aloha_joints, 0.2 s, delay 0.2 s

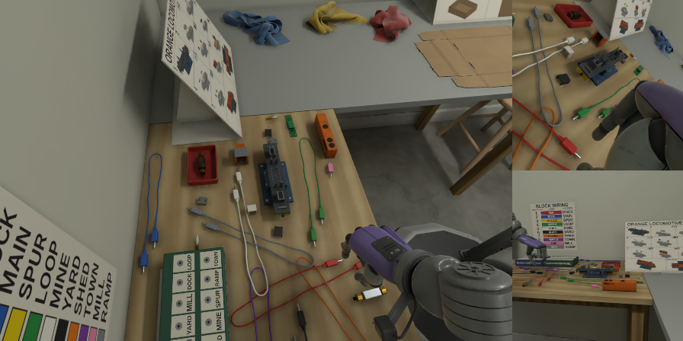R joints -12 100 50 -38 -96 81, 607 1 91, 1 -1 -100, 26 -96 1, 12, tips 15 26 122, 15 69 123, 6 36 86, -9 32 79, -18 32 70. Torso joints 495. Base. Camera 804 128 625, -8 -55 -83, -99 14 0
[-0.204, 1.752, 0.050, -0.658, -1.668, 1.416, 0.13, 0.015, 0.026, 0.122, 0.015, 0.069, 0.123, 0.006, 0.036, 0.086, -0.009, 0.032, 0.079, -0.018, 0.032, 0.070, 0.495, 0.000, 0.000, 0.000]

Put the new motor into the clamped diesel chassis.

[-0.328, 1.722, 0.045, -0.650, -1.864, 1.708, 0.12, 0.015, 0.026, 0.122, 0.015, 0.070, 0.123, 0.006, 0.036, 0.086, -0.009, 0.031, 0.077, -0.018, 0.032, 0.071, 0.495, 0.000, 0.000, 0.000]
